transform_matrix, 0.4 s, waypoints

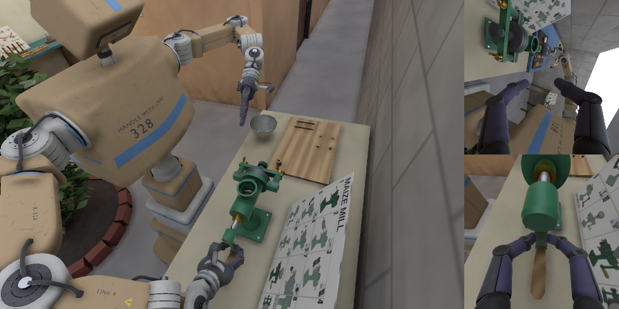R 422 -196 99, -6 79 -61, 100 6 -3, 10, tips 0 -14 146, 0 13 145. L 342 123 325, 16 -91 -38, 26 -34 90, 41, tips 0 29 146, 0 -29 146. Base. Camera 616 -377 754, -39 57 -72, 89 43 -14
right matrix: -0.009 0.998 -0.064 0.422 0.611 0.056 0.789 -0.196 0.791 -0.032 -0.610 0.099; gripper: 0.010; thumb: 0.000 -0.014 0.146; index: 0.000 0.013 0.145
left matrix: 0.951 0.263 0.161 0.342 0.247 -0.336 -0.909 0.123 -0.184 0.904 -0.385 0.325; gripper: 0.041; thumb: 0.000 0.029 0.146; index: 0.000 -0.029 0.146
base: 0.000 0.000 0.000

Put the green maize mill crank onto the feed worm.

right matrix: -0.013 0.998 -0.061 0.422 0.642 0.056 0.764 -0.193 0.766 -0.029 -0.642 0.100; gripper: 0.000; thumb: 0.000 0.023 0.123; index: 0.000 -0.035 0.104
left matrix: 0.951 0.263 0.161 0.342 0.247 -0.337 -0.908 0.123 -0.184 0.904 -0.386 0.325
